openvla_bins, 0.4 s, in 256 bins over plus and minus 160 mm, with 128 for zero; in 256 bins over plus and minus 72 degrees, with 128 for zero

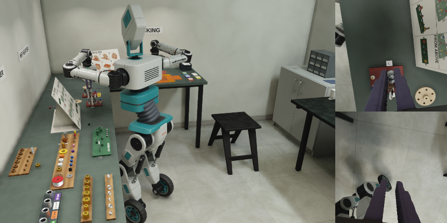R -105 -326 2584, 1 95 32, 97 -8 22, 19. L -596 -185 2262, 0 93 38, -96 10 -26, 14. Base. Camera 899, 1 -92 -39

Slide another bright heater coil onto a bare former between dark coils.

128 128 128 128 128 128 38 126 142 170 128 132 131 24 128 128 128
